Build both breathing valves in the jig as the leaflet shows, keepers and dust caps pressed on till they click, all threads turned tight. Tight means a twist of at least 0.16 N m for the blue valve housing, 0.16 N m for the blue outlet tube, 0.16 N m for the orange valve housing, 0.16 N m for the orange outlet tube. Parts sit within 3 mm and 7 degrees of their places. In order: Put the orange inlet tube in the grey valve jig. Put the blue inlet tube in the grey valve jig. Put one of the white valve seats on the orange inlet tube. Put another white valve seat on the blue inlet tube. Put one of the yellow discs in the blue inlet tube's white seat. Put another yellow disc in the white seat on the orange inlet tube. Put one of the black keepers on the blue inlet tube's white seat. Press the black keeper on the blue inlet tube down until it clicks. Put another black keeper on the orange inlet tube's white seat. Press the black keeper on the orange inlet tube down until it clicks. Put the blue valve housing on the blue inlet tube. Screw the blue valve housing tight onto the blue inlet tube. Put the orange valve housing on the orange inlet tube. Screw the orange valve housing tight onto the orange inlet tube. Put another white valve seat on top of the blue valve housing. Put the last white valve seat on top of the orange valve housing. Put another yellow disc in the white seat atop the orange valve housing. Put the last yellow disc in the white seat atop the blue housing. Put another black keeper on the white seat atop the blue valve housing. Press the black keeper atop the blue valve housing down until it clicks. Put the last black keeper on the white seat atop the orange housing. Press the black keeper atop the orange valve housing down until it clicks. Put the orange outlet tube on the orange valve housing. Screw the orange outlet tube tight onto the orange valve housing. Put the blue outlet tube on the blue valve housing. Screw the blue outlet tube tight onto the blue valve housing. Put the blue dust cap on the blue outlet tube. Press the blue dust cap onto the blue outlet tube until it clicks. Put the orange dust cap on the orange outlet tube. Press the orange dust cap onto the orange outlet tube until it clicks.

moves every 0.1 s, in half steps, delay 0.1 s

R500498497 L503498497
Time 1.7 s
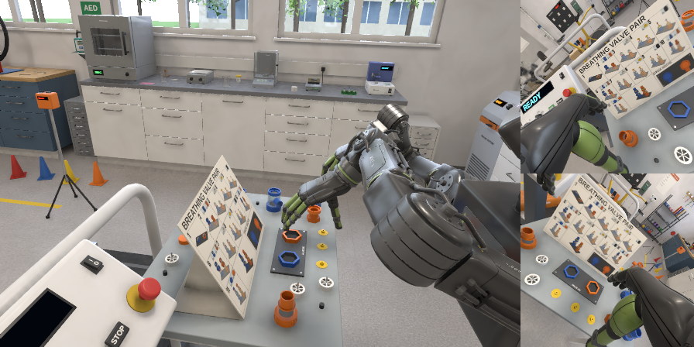C525 R564613476501600500401501510096t515488623i521606624m504606625r487607622l472604602e626613518 L531608416500600501599500489096t515512623i521394624m504394625r487393622l472396602e546562335

hold
Ri501500500r500489501l500498501
R503496497i502500500m501500500r500458494l502476507 L500498497
Rm502500500r502437467l506446496
Rm502500500r503449447l507439468
Ri501500500r502476456l505461455
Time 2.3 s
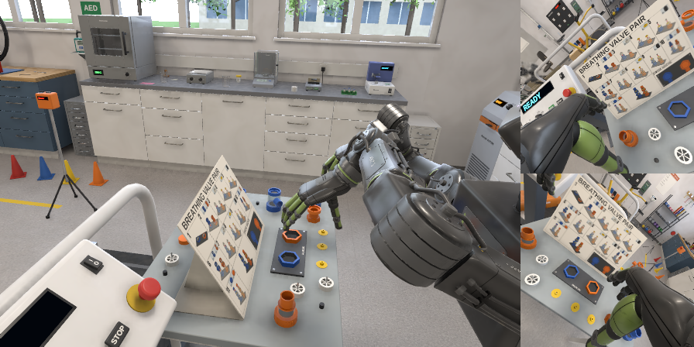C525 R564613476501600500401501510096t515488623i523606624m506606625r489543591l477550598e626613518 L530608416500600501599500489096t515512623i521394624m504394625r487393622l472396602e546562335

Rr501496479l501489465
R500498497l500501483
Rt500501500i500499500m500499500r500501495
R499500508t500512501i500485501m500488500l501500497
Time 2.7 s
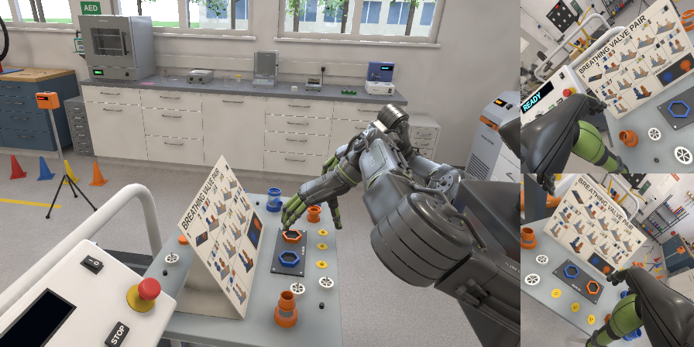C525 R564613476501600500401501510096t515488623i524605624m506606625r490539570l478539562e626613518 L530608416500600501599500489096t515512623i521394624m504394625r487393622l472396602e546562335

R495504525500502500500i500485501e501524494
R490520544500504500500t500513501i500488500m500488500e514544491
R487542560500506500500t500505500m500495500e523566484
R486556568500508500500t500504500i500499500m500495500e536568481
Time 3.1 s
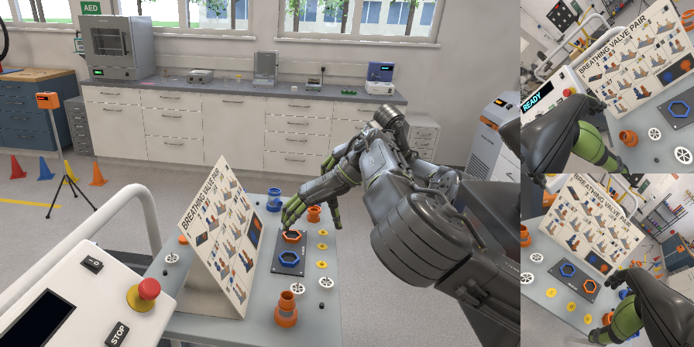C525 R562616483501600500401501512075t515501624i524590625m506593625r490540566l479539560e628622516 L530608416500600501599500489096t515512623i521394624m504394625r487393622l472396602e546562335

R486560571501508502500t500505500i500498500m500498500l500500499e549550481
R487560570503506500500t500512500i500495500m500495499r500500497l500500497e554532484
R487560570503506500500t500501500i500501500m500499500r500499500l500500499e546526483
R484558570501506502500t500497500i500502500r500500501l500500501e532534482
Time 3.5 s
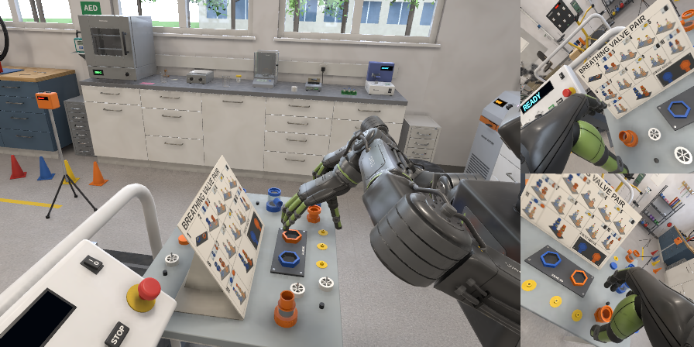C525 R558630499501600500401501517062t515510624i523586625m506589625r490540565l479539558e638631512 L530608416500600501599500489096t515512623i521394624m504394625r487393622l472396602e546562335

R483558571501506502500
R483558568501506502500
R485558567501506502500
R487548554
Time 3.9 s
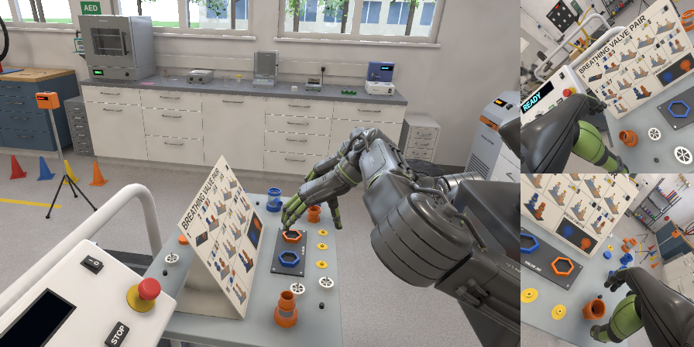C525 R554645517500600500402500522069t515505624i524589625m506589625r490540566l478539560e641637509 L530608416500600501599500489096t515512623i521394624m504394625r487393622l472396602e546562335

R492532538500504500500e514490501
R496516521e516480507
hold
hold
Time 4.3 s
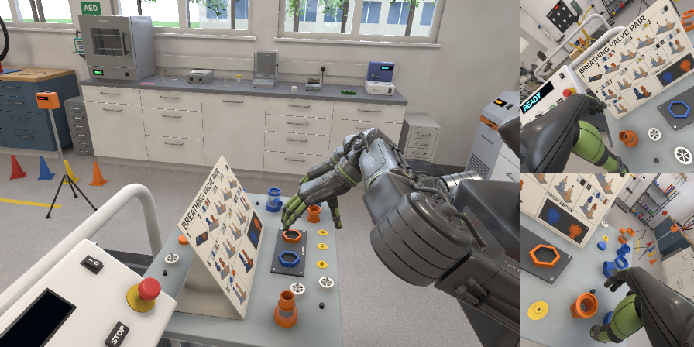C525 R553650523500600499403500524069t515505624i524589625m506589625r490540566l478539560e644635509 L530609416500600501599500489096t515512623i521394624m504394625r487393622l472396602e546562335

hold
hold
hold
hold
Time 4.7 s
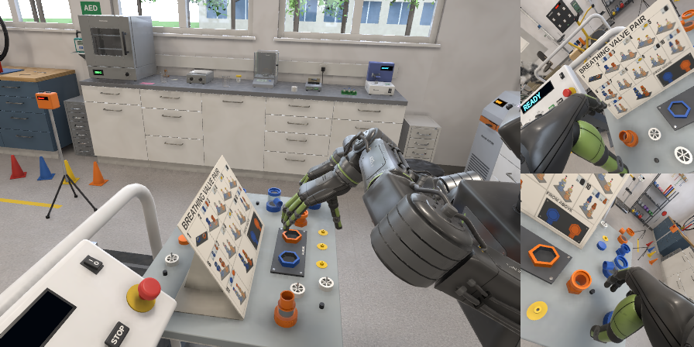C525 R553650523500600499403500524069t515505624i524589625m506589625r490540566l478539560e644635509 L530608416500600501599500489096t515512623i521394624m504394625r487393622l472396602e546562335

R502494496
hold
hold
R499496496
